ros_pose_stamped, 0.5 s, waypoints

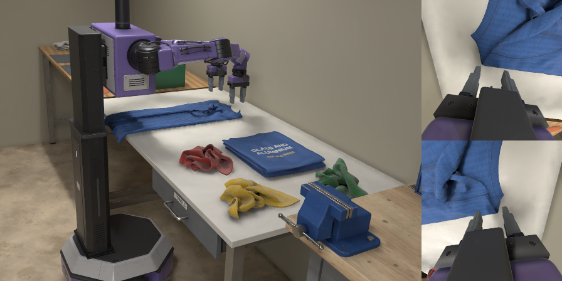R 598 -50 885, -1 0 -100, 100 -1 -1, 47. L 600 165 886, 0 1 -100, -100 0 0, 48. Base. Camera -596 -1902 1546, 46 81 -37, 88 -48 5
right_pose: {position: {x: 0.5985, y: -0.0497, z: 0.8847}, orientation: {x: -0.711, y: -0.704, z: 0.003, w: 0.001}}
right_gripper: {position: 0.0468}
left_pose: {position: {x: 0.5997, y: 0.1647, z: 0.8859}, orientation: {x: -0.706, y: 0.708, z: 0.003, w: 0.001}}
left_gripper: {position: 0.0484}
base: {forward: 0.0000, left: 0.0000, turn_left: 0.000}

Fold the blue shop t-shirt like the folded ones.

right_pose: {position: {x: 0.5950, y: -0.0597, z: 0.8263}, orientation: {x: -0.708, y: -0.706, z: 0.020, w: 0.016}}
left_pose: {position: {x: 0.6085, y: 0.1589, z: 0.8264}, orientation: {x: -0.706, y: 0.708, z: 0.018, w: -0.016}}
left_gripper: {position: 0.0464}
base: {forward: -0.0001, left: 0.0000, turn_left: 0.000}
